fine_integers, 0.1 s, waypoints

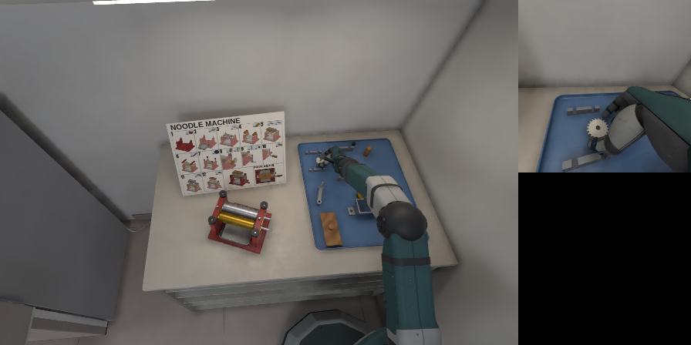R 701 -380 22, 45 20 -87, 40 -92 0, 29, tips 15 16 124, 15 78 126, 6 44 74. Base. Camera 306 237 1012, 43 -31 -85, -58 -81 0
70134,-38019,2245,-28780,-5941,-7578,2925,1494,1626,12445,1474,7753,12590,614,4350,7400,0,0,0

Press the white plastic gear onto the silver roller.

70262,-37916,1683,-28783,-5994,-7735,2904,1506,1655,12474,1480,7726,12484,613,4355,7416,-3,0,-2
